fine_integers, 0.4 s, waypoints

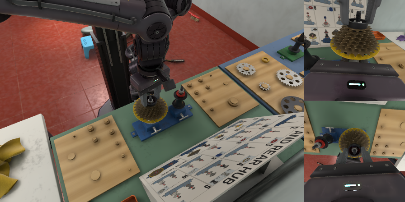R 426 -40 186, 0 0 -100, 15 -99 0, 42. L 423 -39 99, 95 -25 -21, -26 -97 0, 24. Base. Camera 746 -216 653, -53 30 -80, 49 87 0
42579,-3993,18591,31311,2332,64,4229,42312,-3942,9875,23007,-3014,18673,2357,0,0,0

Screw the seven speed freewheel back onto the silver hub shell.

42557,-4005,18620,31387,827,46,5429,42301,-3963,9879,22984,-2978,18650,21,-26,16,1
